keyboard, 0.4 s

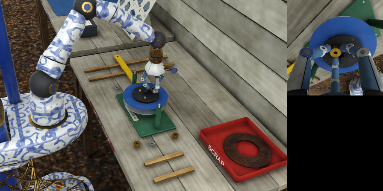R 100 926 1278, 0 100 0, -70 0 -72, 27, tips 0 -20 146, 18 11 146, -20 11 147. Base. Camera 1063, 4 61 79, 100 -6 0

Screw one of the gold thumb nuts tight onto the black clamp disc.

> r3 q50 z5 thumb 0 -2 0 index 3 1 0 middle -2 1 0
